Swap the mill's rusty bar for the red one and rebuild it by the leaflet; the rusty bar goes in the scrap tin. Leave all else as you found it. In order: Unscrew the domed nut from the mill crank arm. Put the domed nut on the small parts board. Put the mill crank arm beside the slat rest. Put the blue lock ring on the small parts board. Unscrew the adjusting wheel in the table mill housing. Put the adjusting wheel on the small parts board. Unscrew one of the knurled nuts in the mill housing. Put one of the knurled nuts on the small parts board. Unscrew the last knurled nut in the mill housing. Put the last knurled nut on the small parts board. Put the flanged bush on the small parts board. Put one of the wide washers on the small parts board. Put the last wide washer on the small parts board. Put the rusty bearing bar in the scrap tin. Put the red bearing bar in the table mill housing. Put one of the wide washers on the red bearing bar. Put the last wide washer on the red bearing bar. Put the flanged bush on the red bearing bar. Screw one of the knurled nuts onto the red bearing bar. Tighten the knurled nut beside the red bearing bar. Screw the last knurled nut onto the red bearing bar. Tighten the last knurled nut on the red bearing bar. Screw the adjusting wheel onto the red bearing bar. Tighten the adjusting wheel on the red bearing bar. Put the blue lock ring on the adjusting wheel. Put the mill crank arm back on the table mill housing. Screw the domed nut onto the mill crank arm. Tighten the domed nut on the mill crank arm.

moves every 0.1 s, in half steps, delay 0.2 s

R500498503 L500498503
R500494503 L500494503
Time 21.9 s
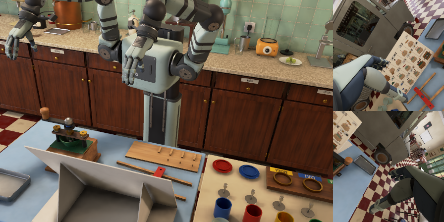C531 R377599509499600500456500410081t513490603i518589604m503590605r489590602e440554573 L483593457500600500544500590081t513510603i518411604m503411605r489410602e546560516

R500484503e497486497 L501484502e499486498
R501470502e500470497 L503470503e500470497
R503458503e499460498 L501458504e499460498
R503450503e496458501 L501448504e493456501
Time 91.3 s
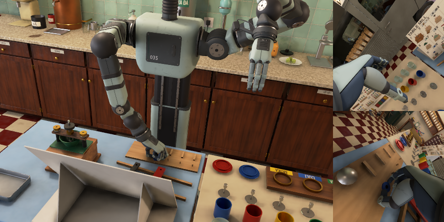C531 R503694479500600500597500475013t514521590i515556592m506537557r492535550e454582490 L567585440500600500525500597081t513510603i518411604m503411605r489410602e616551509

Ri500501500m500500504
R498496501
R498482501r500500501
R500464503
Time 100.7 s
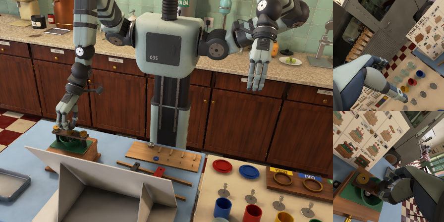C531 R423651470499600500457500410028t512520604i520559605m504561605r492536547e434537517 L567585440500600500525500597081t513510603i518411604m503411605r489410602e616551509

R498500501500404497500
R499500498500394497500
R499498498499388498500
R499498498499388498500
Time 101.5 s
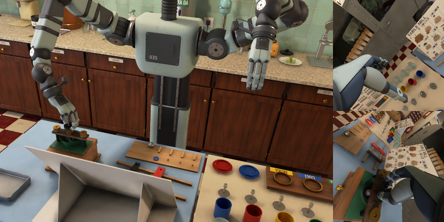C531 R422651471500600500587500450028t513519604i520558605m504560605r492536547e411549522 L567585440500600500525500597081t513510603i518411604m503411605r489410602e616551509

R503498497500388500500
R503498497500388500500
R504498499500388500500
R503498500500390500500
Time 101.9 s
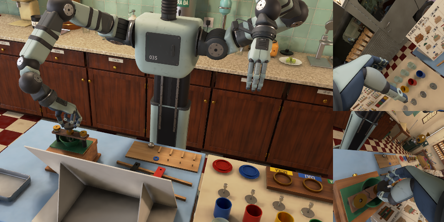C531 R422651470500600500595500531028t514519604i520559605m504560605r492536547e416559510 L567585440500600500525500597081t513510603i518411604m503411605r489410602e616551509

R503498500500390500500
R503496500500402500500
R504496502501444502500
R504496502501482502500
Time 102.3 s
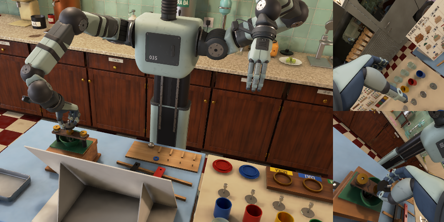C531 R422651470500600499533500594028t514519604i520559605m504560605r492536547e435567497 L567585440500600500525500597081t513510603i518411604m503411605r489410602e616551509

hold
Rt497526491m501486494
Rt498518495i499492498m501490496
R504496502501502502500t499504499i500498499m500498499
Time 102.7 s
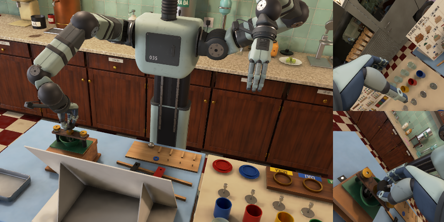C531 R422651470500600500518500598028t515520604i520560605m504560605r492536547e438567496 L567585440500600500525500597081t513510603i518411604m503411605r489410602e616551509

R504498502500504500500t501500500i500501500m499500500
R503498503498506501500t500499500m499500500
R503498503498506501500i499501500m499500500
R501498502501506502500t499500500m500501500
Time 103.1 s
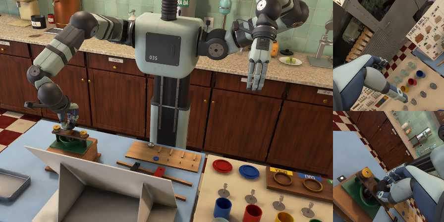C531 R422651470501600500519500598030t515518604i521561605m505562605r492536547e437567496 L567585440500600500525500597081t513510603i518411604m503411605r489410602e616551509

R500500503501518502500t499497500i499503500m500504500
R498502504500558500500t498492500i499507500m500507500r500499503
R498500504500594500500t498492500i499508500m501505500r500499504
R497500505500606500500t498496500i500505500r500499504
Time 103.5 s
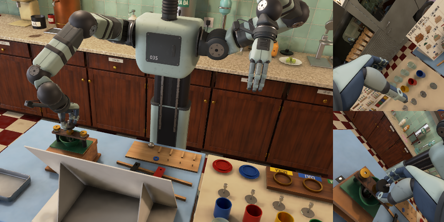C531 R423650470500600500531500595036t515516604i520564605m504564606r492536547e431566499 L568585440500600500525500597081t513510603i518411604m503411605r489410602e616551509

R498500504500608500500i501500500r500499505
R501498504500610500500i500498500r500499504
R503498503500610500500t500501500
R501498502501608502500r500500502e465454557
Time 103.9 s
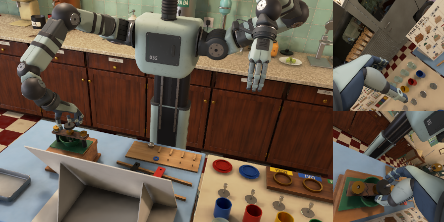C531 R422651470500600500585500552046t513510604i520570605m505568606r492535552e419563506 L567585440500600500525500597081t513510603i518411604m503411605r489410602e616551509

R501498502501608502500i500499500
R500498503498608501500
R500498503498608501500
R501498502498608501500
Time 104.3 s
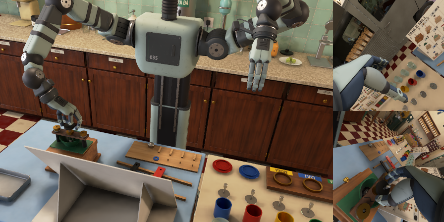C531 R423650470500600501596500472045t513511604i520568605m505568606r492534555e411552519 L567585440500600500525500597081t513510603i518411604m503411605r489410602e616551509

R498500501501608502500
R498498501501608502500
R500498500498606501500
R500498500498594501500e556478472
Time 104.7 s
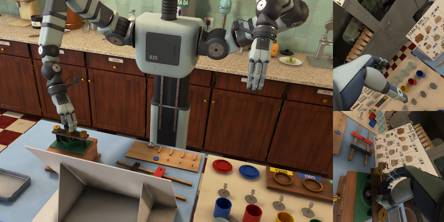C531 R423651470500600501545501411044t513511604i520568605m505568606r492534555e412544527 L567585440500600500525500597081t513510603i518411604m503411605r489410602e616551509

R500498500500584503500
R498498501500582503500
R498498501500580500500
R500498500500582500500
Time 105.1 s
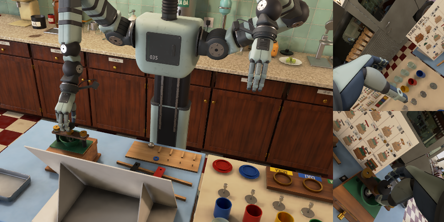C531 R422650470500600501474501403044t513511604i520568605m505568606r492534555e424538522 L567585440500600500525500597081t513510603i518411604m503411605r489410602e616551509

R500500500501592502500
R498500501501602502500
R497500500500608503500e551534464
R496500501500610503500
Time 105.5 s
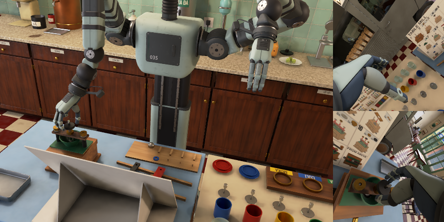C531 R423650470501600501422501438044t513511604i520568605m505568606r492534555e446539512 L568585440500600500525500597081t513510603i518411604m503411605r489410602e616551509

R497500503501610502500
R498500501500610500500
R498500501498608501500
R498500504500608503500
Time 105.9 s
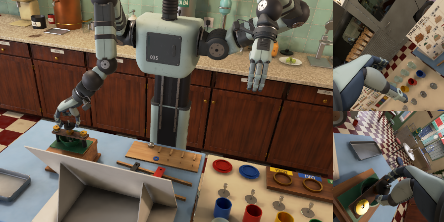C531 R423650470500600500401500515044t513511604i520568605m505568606r492534555e453546504 L567585440500600500525500597081t513510603i518411604m503411605r489410602e616551509

R498500504501608502500
R498500504500608500500
R498500504500608500500
R498500504500608500500
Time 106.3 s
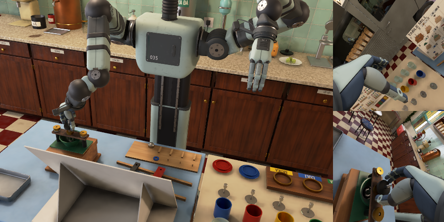C531 R423650470499600500445500583044t513511604i520568605m505568606r492534555e449558497 L567585440500600500525500597081t513510603i518411604m503411605r489410602e616551509

R500502503498608501500e441542499
R501502504498606501500e418522516
R500500506499570498500
R497498505499528498500
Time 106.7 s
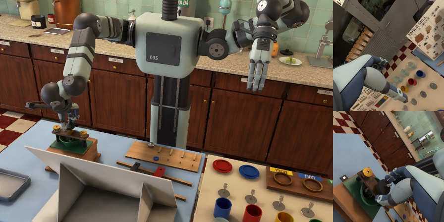C531 R423650469499600500524500597044t513511604i520568605m505568606r492534555e438569495 L567585439500600500525500597081t513510603i518411604m503411605r489410602e616551509

hold
hold
R503500503
hold
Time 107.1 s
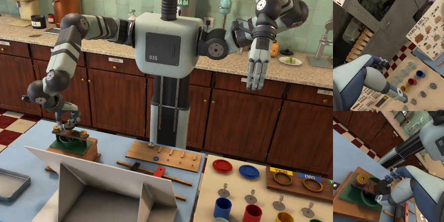C531 R422650470500600500554500584044t513511604i520568605m505568606r492534555e429570498 L567585440500600500525500597081t513510603i518411604m503411605r489410602e616551509

Rt500503500i500497500m500497500
Rt500505500i500495500m500494500
hold
Rt500505500i500495500m500494500
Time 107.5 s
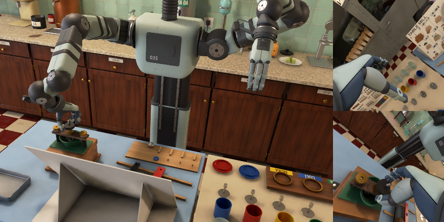C531 R423650470500600500554500584044t513511604i520567605m505567606r492534555e429570498 L567585439500600500525500597081t513510603i518411604m503411605r489410602e616551509

Rt500504500i500495500m500500499
Rt500504500i500498500
Rt500504500i500501500
Ri500498500m500496500
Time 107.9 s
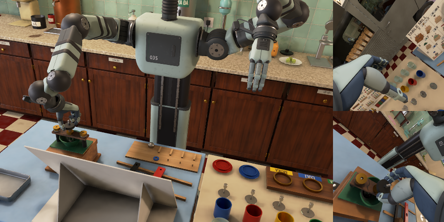C531 R423650470500600500553500585033t513517604i520562605m505563606r492534555e429570498 L567585440500600500525500597081t513510603i518411604m503411605r489410602e616551509

Rt500508498i499493499m500493499r500500498
Rt501513497i499490498m500490498
R498500504500482500500t501509498i499492499m500493499r500500497
R498500504500440500500i499494499m500495499
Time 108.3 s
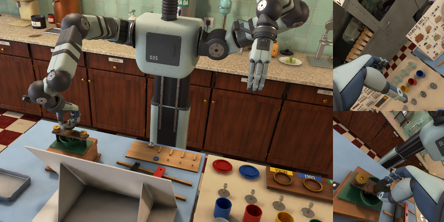C531 R423650470500600500553500585031t513519604i520562605m505562605r492534555e429570498 L567585440500600500525500597081t513510603i518411604m503411605r489410602e616551509

R498498501500404500500t501510498i499493499m500494499r500500498
R498498501502392499500t501509498i499494499m500495498r500500498
R497498503502390499500i499493499m500494498r500500498
R497498503499390498500t501511498r500500498
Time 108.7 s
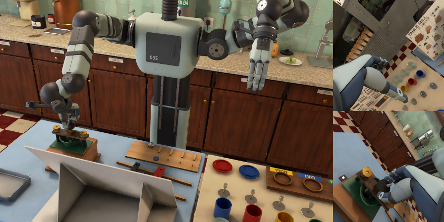C531 R423651470500600500505500600030t513519604i520562606m505562606r492534552e439566496 L568585440500600500525500597081t513510603i518411604m503411605r489410602e616551509

R497498503499390498500t501512497i499491498m500493498r500500498
R497498503499390498500t501514497r500500498e548446524
R498498501499392498500t501512497i500493498r500500498
R498498501499392498500t501511498i500494499m501495499r500501498e521452530
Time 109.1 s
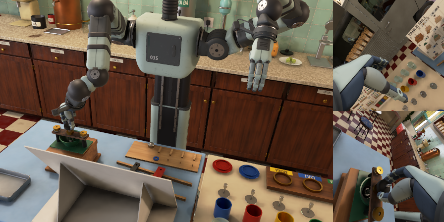C531 R423651470500600500429500571030t512519604i519561605m505561605r492534550e451556498 L567585440500600500525500597081t513510603i518411604m503411605r489410602e616551509

R498498501499392498500t501512498e499458530
R498498501499390498500t501513497i499493499m500494498
R500498500499390498500t501514497m500493498r499501499
R500498500499390498500
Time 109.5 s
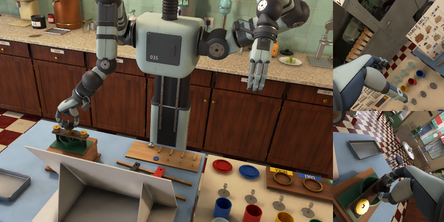C531 R423651470500600501400500496030t512518604i520561605m505561605r492535547e456545505 L567585440500600500525500597081t513510603i518411604m503411605r489410602e616551509

R501498502499394498500
R501498502499406498500
R501500502499416498500
R504500502499418498500t502511497m500494498
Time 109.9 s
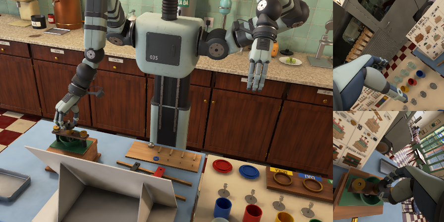C531 R422650470500600501434501425030t512519604i520561605m505561605r491536547e447538512 L567585440500600500525500597081t513510603i518411604m503411605r489410602e616551509

R504498502499418498500t502509498i500494499m500495499
R504500502499416498500t502510498m500494498
R504500502499406498500t502509499i500495499m500495499
R506500500499394498500t502510498
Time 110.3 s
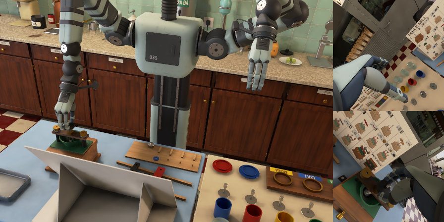C531 R422650470500600500489500401030t512518604i520561605m505561605r491536547e425538522 L567585440500600500525500597081t513510603i518411604m503411605r489410602e616551509

R506500500500390500500t502513497i499494498m501495498
R504498502500388500500t503515496m501495498
R504498502499388498500t503516496i499494499
R504498502499390498500
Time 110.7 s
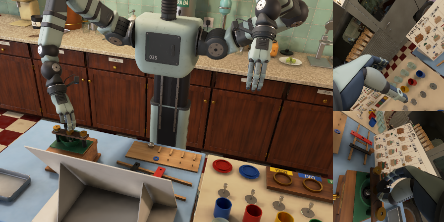C531 R422650470500600500562500422030t512517604i520560605m505560605r491536547e412544526 L567585440500600500525500597081t513510603i518411604m503411605r489410602e616551509

R504498502500390500500
R505498503500388500500
R504498505500388500500
R503498503500390500500
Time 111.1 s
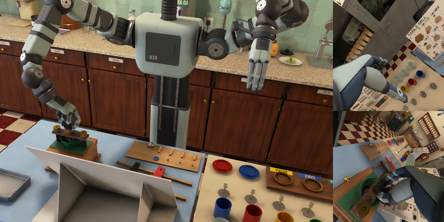C531 R422650470500600500600500494030t514518604i520561605m505561605r491536547e412553517 L567585440500600500525500597081t513510603i518411604m503411605r489410602e616551509

R503498503500390500500
R501498504500390500500t500513498
R501498504500390500500t499514497m500494499
R500498503500396500500
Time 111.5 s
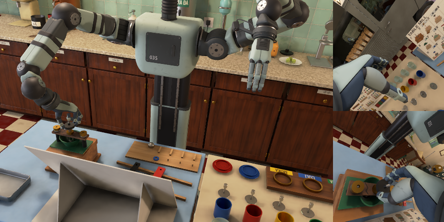C531 R422650470500600499564500577030t514518604i520561605m505561605r491536547e424565502 L567585440500600500525500597081t513510603i518411604m503411605r489410602e616551509

R500496503500432500500t499510498i500495499m500496499
Rt500510498i500494499
Rt500512497m500495498
Rt500513497i499492498m500494498
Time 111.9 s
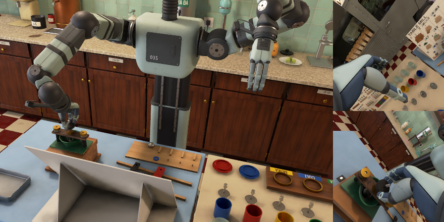C531 R423650470500600500517500599030t513518604i520561605m505561605r491536547e437567496 L568586439500600500525500597081t513510603i518411604m503411605r489410602e616551509

Rt500511498i499493499m500495499
Rt500504499i500498499m500498499
R500498503500504500500t500499500i500501500m500501500
R500498503500506500500
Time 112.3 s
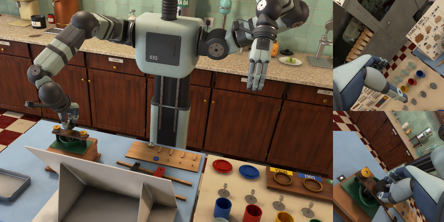C531 R423650470500600500518500598030t513518604i520561605m505561605r491536547e437567496 L567585440500600500525500597081t513510603i518411604m503411605r489410602e616551509

Rt500499500i500501500m500501500
R498500504500504500500t500499500i500501500m500501500
R498500504500510500500t500497500i500503500m500503500
R500500506500544500500t500494500i500505500m500505500r500499502
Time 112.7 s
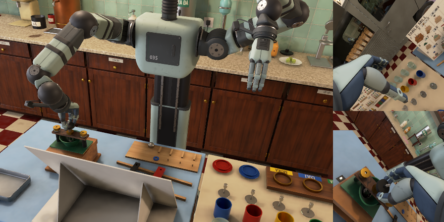C531 R423650470500600500521500598034t513517604i521563605m505563605r491536547e436567496 L567585440500600500525500597081t513510603i518411604m503411605r489410602e616551509

R501500504498584501500r500498505
R498500504500604500500i499502500r501498506
R498500504500610500500r501499505
R501500504500610500500r500500504
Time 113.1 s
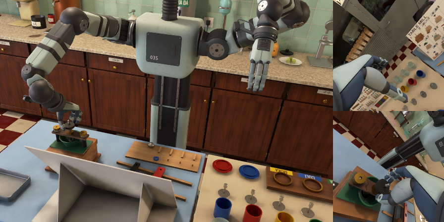C531 R423650470500600500560501580043t513512604i521568605m505567605r491534550e427565500 L568586439500600500525500597081t513510603i518411604m503411605r489410602e616551509

R503498503500608500500r500500503
R501498502500608500500e462456557
R501498502500608500500
R500498503500608500500
